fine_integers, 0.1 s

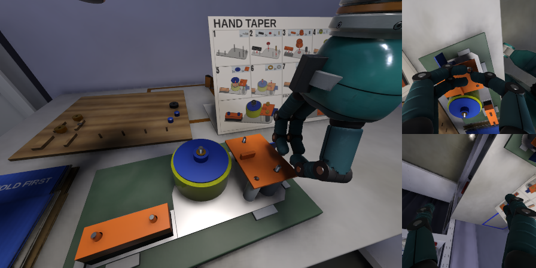R 344 -250 275, 32 -12 -94, 35 94 0, 126, tips 0 -75 146, 12 74 147, -12 74 147. L 359 -17 100, -1 0 -100, -93 -37 1, 4, tips 0 11 129, 12 -11 131, -12 -9 130. Base. Head 28 40. Camera 183 40 255, 68 36 -64, 47 -88 0
34357,-25015,27511,4972,27550,-926,12610,0,-7490,14558,1151,7364,14674,-1152,7364,14674,35907,-1734,10005,25939,-17648,-102,406,0,1149,12940,1151,-1076,13076,-1151,-859,13042,0,0,0,4872,6972

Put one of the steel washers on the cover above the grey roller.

34358,-25016,27500,4972,27552,-928,12610,0,-7487,14560,1151,7360,14675,-1151,7360,14675,35855,-1420,9905,23329,-20990,-110,238,0,1093,12859,1151,-930,13016,-1152,-909,13002,-14,0,0,4872,6956
